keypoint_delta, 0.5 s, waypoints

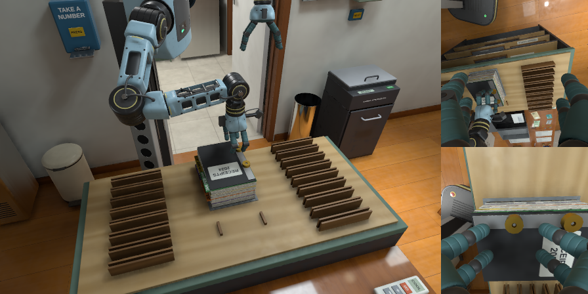R 39 630 751, 1 100 0, 24 0 -97, 55, tips 19 -36 121, 19 35 121, -19 35 120, -19 -35 120. L 140 396 1025, 1 97 -23, 100 0 7, 112, tips 19 66 131, 19 -66 131, -19 -66 131, -19 66 131. Base. Camera 768, -1 65 76, 100 2 0

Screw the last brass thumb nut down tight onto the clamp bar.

R554420467495499514502499485t500493509i500508509m500508509r500492509 L500500500 B500500500
